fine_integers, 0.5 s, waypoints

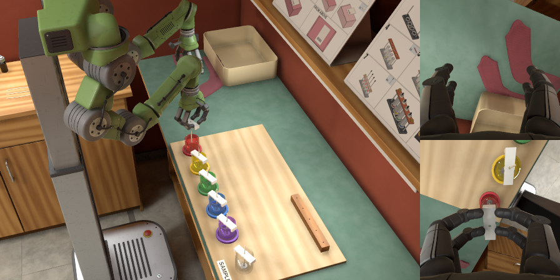R 357 -36 151, 0 0 -100, -91 -41 0, 16, tips 18 -17 130, 18 15 130, -18 16 130, -18 -17 130. L 451 347 167, 0 0 -100, -26 97 0, 126, tips 18 74 147, 18 -74 146, -18 -74 147, -18 74 147. Base. Camera 8 -1431 1301, 22 73 -65, 95 -30 -2
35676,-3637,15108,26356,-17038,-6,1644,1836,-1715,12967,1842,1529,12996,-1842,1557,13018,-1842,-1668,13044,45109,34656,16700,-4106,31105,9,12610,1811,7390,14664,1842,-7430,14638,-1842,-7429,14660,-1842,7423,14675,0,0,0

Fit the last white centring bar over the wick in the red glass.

35666,-3590,11906,26271,-17309,-20,158,1838,-1333,12710,1842,768,12627,-1842,704,12567,-1842,-630,12516,45130,34653,16690,-4105,31109,11,12610,1812,7404,14658,1842,-7423,14643,-1842,-7382,14660,-1842,7416,14681,-2,-16,0
